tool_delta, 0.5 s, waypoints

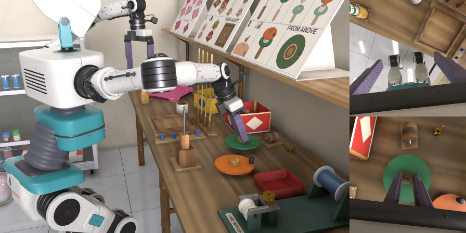R 231 466 1065, 37 92 10, 25 0 -97, 25. L -156 278 1390, 0 100 0, 71 0 -70, 128. Base. Camera 514, -1 34 94, 100 2 0

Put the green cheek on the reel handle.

R475511387475500561475 L500500500 B500500500
